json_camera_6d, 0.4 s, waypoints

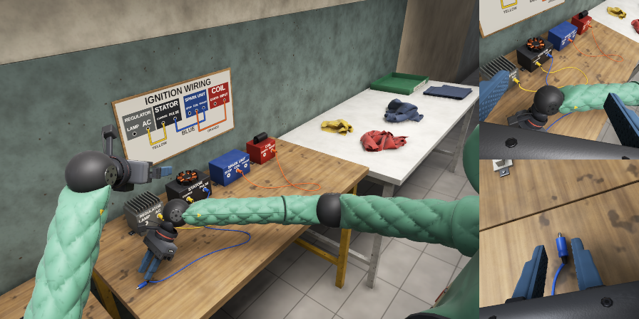R -294 353 1026, -46 88 -3, -66 -32 68, 29. L -234 22 817, 21 -2 98, 98 8 -20, 110. Camera 830, -6 -88 -47
{"right": {"position": [-0.294, 0.353, 1.026], "rotation": [-0.589, -0.335, -0.735, -0.661, -0.324, 0.677], "gripper": 0.029}, "left": {"position": [-0.234, 0.022, 0.817], "rotation": [0.078, -0.996, -0.039, 0.976, 0.084, -0.203], "gripper": 0.110}}

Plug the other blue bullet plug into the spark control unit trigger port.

{"right": {"position": [-0.300, 0.385, 1.037], "rotation": [-0.586, -0.332, -0.739, -0.666, -0.321, 0.673], "gripper": 0.029}, "left": {"position": [-0.234, 0.022, 0.817], "rotation": [0.079, -0.996, -0.039, 0.976, 0.085, -0.202], "gripper": 0.110}}
